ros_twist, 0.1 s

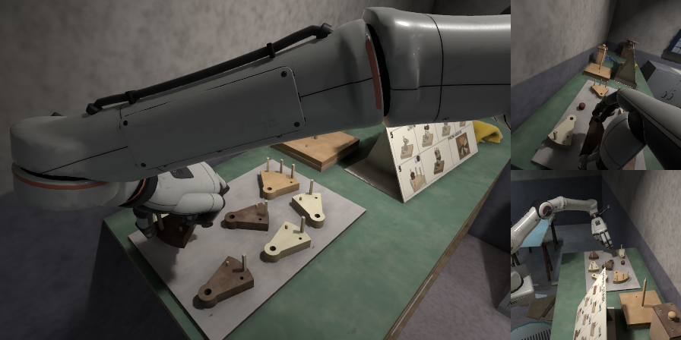R 766 127 966, 32 -14 -94, -37 -93 1, 90, tips 22 11 177, 35 124 178, 8 122 178, -15 61 79, -31 59 72. Base. Camera 447 425 1349, 38 -73 -56, -89 -46 -1

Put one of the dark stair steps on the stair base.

twist: {linear: {x: -0.027, y: -0.103, z: 0.040}, angular: {x: 0.00, y: 0.00, z: 0.00}}
gripper: {position: 0.075}
thumb: {thumb_x: 0.000, thumb_y: 0.000, thumb_z: 0.000}
index: {index_x: 0.000, index_y: 0.000, index_z: 0.000}
middle: {middle_x: 0.000, middle_y: 0.000, middle_z: 0.000}
ring: {ring_x: 0.000, ring_y: 0.000, ring_z: 0.000}
little: {little_x: 0.000, little_y: 0.000, little_z: 0.000}
cmd_vel: {linear: {x: 0.000, y: 0.000}, angular: {z: 0.00}}
